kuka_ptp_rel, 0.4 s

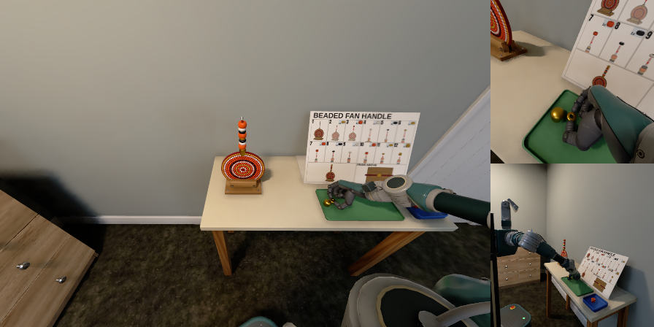R joints 73 111 -107 99 142 -25 -32, 335 -511 2, 10 41 -91, 97 -25 -1, 9, tips 17 28 107, 18 61 108, 6 44 74, -10 40 66, -22 39 60. Torso joints 526. Base. Head -25 42. Camera 126 -41 554, 67 -31 -67, -42 -91 0

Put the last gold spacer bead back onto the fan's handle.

PTP_REL {A1 -1.39, A2 0.76, A3 2.42, A4 0.81, A5 -1.18, A6 -0.71, A7 1.83}
GRIP(0.0)
SET_thumb({thumb_x 0.1, thumb_y 1.4, thumb_z -2.3})
SET_index({index_x 1.1, index_y -2.2, index_z -2.2})
SET_middle({middle_x 0.0, middle_y 0.0, middle_z -3.1})
SET_ring({ring_x 0.0, ring_y 0.0, ring_z -2.6})
SET_little({little_x 0.8, little_y 0.0, little_z -3.0})
